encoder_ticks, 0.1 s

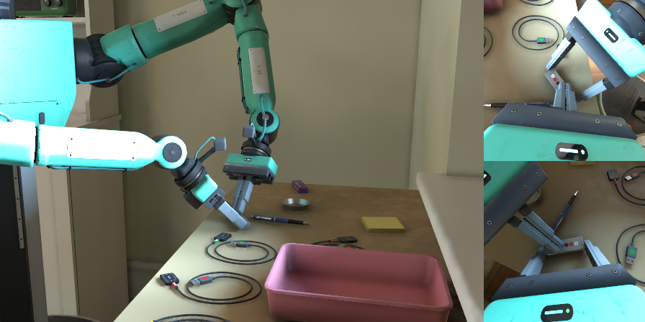R joints 73 -15 -96 65 -113 39 -167, 546 374 21, 19 66 -72, 96 -28 0, 80. L joints -45 126 -1 107 13 22 65, 535 391 35, 33 -55 -77, -87 -50 -1, 1. Torso joints 562. Camera 1492 -207 392, -82 52 -22, 54 84 0
2879,1876,960,2788,759,2492,147,80,1532,3485,2039,3268,2198,2298,2789,1,562

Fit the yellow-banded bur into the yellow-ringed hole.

2879,1874,960,2785,762,2493,144,70,1527,3484,2043,3268,2198,2295,2788,0,562
